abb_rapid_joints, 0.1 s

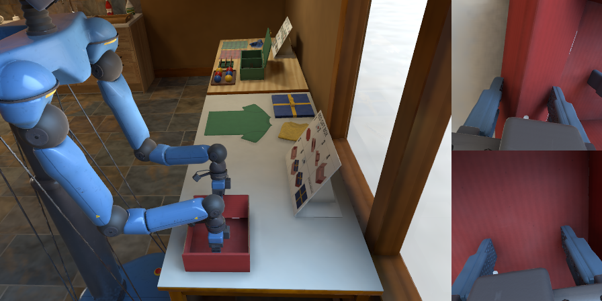R joints -13 6 89 0 -95 13, 467 -126 15, 1 0 -100, 0 -100 0, 80. L joints -15 7 95 14 -98 18, 463 58 63, 0 -25 -97, 1 -97 25, 56. Torso joints 718. Base. Camera 591 -883 974, -8 82 -56, 100 5 -6
T_ROB_R: MoveAbsJ [-13.0,6.4,88.7,-0.1,-94.7,12.9], vmax, fine, tool0;
T_ROB_R: g_MoveTo 80.3;
T_ROB_L: MoveAbsJ [-14.8,6.9,95.5,14.2,-98.3,17.8], vmax, fine, tool0;
T_ROB_L: g_MoveTo 55.6;
Set_torso [718.3];
Set_base [0.0,0.0,0.0];

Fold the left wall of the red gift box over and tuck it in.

T_ROB_R: MoveAbsJ [-13.1,6.2,87.1,0.0,-93.1,12.9], vmax, fine, tool0;
T_ROB_R: g_MoveTo 80.4;
T_ROB_L: MoveAbsJ [-14.8,7.1,95.1,14.2,-98.2,17.7], vmax, fine, tool0;
T_ROB_L: g_MoveTo 52.6;
Set_torso [717.4];
Set_base [-0.1,-0.2,0.0];
